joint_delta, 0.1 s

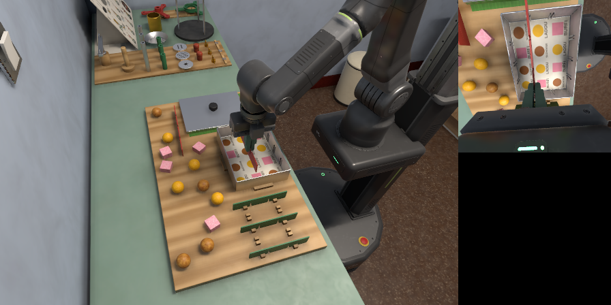R joints -14 30 97 0 54 104, 493 41 130, 0 0 -100, -100 1 0, 2. Torso joints 427. Base. Camera 721 536 749, -21 -61 -77, -96 28 3

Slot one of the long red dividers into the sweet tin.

R493510510479481515502 B500500500
